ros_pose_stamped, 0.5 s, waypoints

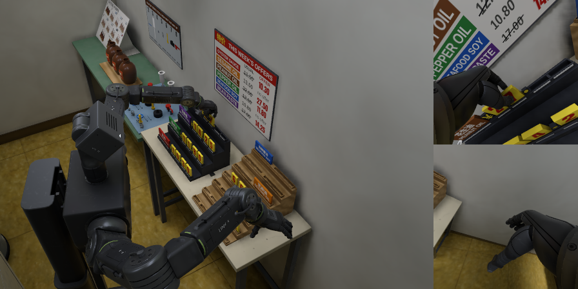R 528 -226 406, 0 0 -100, 100 0 0, 81, tips 13 -10 103, 18 89 104, 3 90 105, -11 90 102, -24 88 86. L 500 578 205, 10 6 -99, -92 -36 -11, 2, tips 13 -30 104, 14 -52 106, 5 -37 59, -8 -34 52, -18 -34 47. Base. Camera 251 -849 1344, 14 73 -67, 98 -19 0
right_pose: {position: {x: 0.5279, y: -0.2259, z: 0.4058}, orientation: {x: -0.707, y: -0.707, z: 0.000, w: 0.000}}
right_gripper: {position: 0.0806}
right_thumb: {thumb_x: 0.0125, thumb_y: -0.0103, thumb_z: 0.1033}
right_index: {index_x: 0.0177, index_y: 0.0890, index_z: 0.1043}
right_middle: {middle_x: 0.0033, middle_y: 0.0896, middle_z: 0.1053}
right_ring: {ring_x: -0.0105, ring_y: 0.0899, ring_z: 0.1022}
right_little: {little_x: -0.0237, little_y: 0.0878, little_z: 0.0858}
left_pose: {position: {x: 0.4995, y: 0.5775, z: 0.2054}, orientation: {x: -0.825, y: 0.562, z: -0.026, w: 0.051}}
left_gripper: {position: 0.0015}
left_thumb: {thumb_x: 0.0126, thumb_y: -0.0302, thumb_z: 0.1044}
left_index: {index_x: 0.0137, index_y: -0.0516, index_z: 0.1056}
left_middle: {middle_x: 0.0054, middle_y: -0.0370, middle_z: 0.0589}
left_ring: {ring_x: -0.0082, ring_y: -0.0337, ring_z: 0.0524}
left_little: {little_x: -0.0179, little_y: -0.0338, little_z: 0.0470}
base: {forward: 0.0000, left: 0.0000, turn_left: 0.000}

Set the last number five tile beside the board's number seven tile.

right_pose: {position: {x: 0.5278, y: -0.2259, z: 0.4059}, orientation: {x: -0.707, y: -0.707, z: 0.000, w: 0.001}}
left_pose: {position: {x: 0.4994, y: 0.5777, z: 0.2073}, orientation: {x: -0.825, y: 0.562, z: -0.026, w: 0.051}}
left_gripper: {position: 0.0105}
left_thumb: {thumb_x: 0.0127, thumb_y: -0.0228, thumb_z: 0.1044}
left_index: {index_x: 0.0127, index_y: -0.0556, index_z: 0.1056}
left_middle: {middle_x: 0.0054, middle_y: -0.0370, middle_z: 0.0620}
left_ring: {ring_x: -0.0082, ring_y: -0.0337, ring_z: 0.0544}
left_little: {little_x: -0.0180, little_y: -0.0338, little_z: 0.0481}
base: {forward: -0.0001, left: 0.0001, turn_left: 0.000}
